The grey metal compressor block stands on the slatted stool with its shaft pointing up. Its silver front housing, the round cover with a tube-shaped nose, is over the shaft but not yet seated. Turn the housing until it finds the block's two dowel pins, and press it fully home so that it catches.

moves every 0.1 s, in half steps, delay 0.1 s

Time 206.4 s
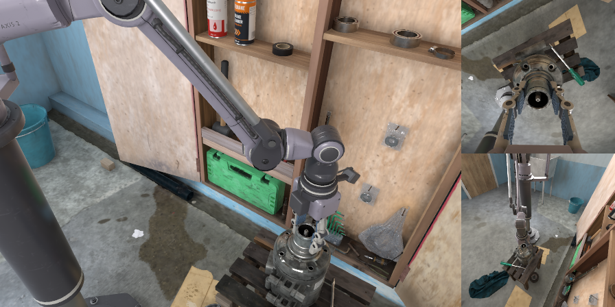C539 R541642357502600501547500412042

hold
R501496499
R501492499
hold
hold
R500500500
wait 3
R500500500500500500514
hold
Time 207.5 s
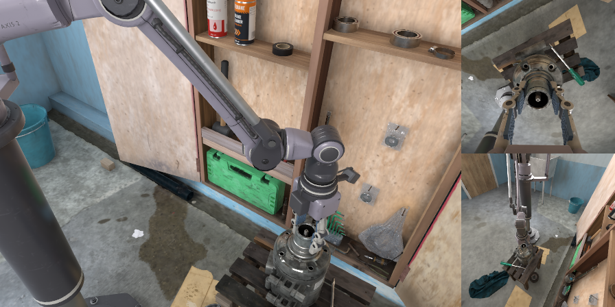C539 R541642357502600501547500412051

hold
hold
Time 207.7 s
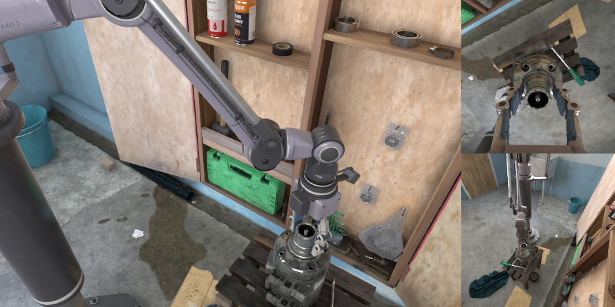C539 R541642357502600501547500412056

R500490500500500500540
R500466500500500500540
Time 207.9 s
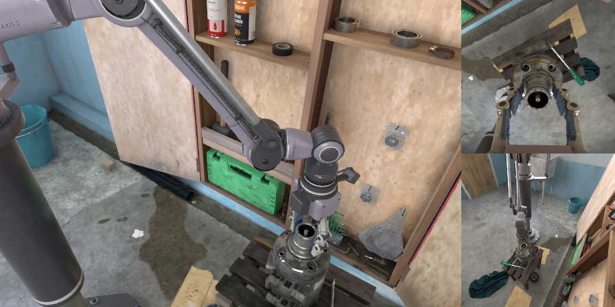C539 R541641357502600501547500412077

R500444500501500496539
R500434500500500489500
